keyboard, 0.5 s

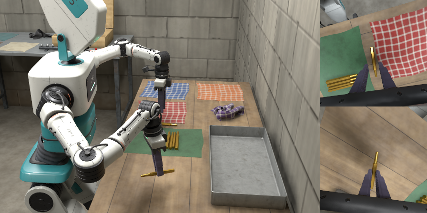R -4 801 1199, 13 99 4, -30 0 95, 13. L 9 783 1724, 0 100 0, 21 0 98, 34. Base. Camera 876, 0 41 91, 100 0 0

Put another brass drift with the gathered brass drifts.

R> d14 r2 w103 q19 x13
